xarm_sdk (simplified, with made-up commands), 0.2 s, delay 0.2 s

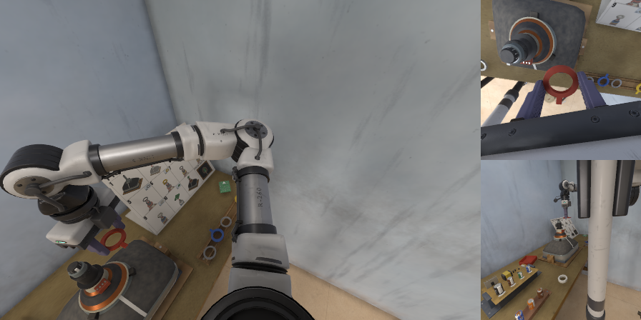R 370 360 316, 1 1 -100, 99 15 1, 51. Base. Head 13 41. Camera 252 19 727, 73 17 -66, 23 -97 0
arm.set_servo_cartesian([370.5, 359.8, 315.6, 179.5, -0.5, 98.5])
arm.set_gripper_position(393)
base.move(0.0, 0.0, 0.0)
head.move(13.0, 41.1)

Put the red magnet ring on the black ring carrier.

arm.set_servo_cartesian([310.3, 399.5, 333.6, 179.7, -0.9, 95.7])
arm.set_gripper_position(328)
base.move(-0.2, -0.1, 0.0)
head.move(13.1, 41.1)
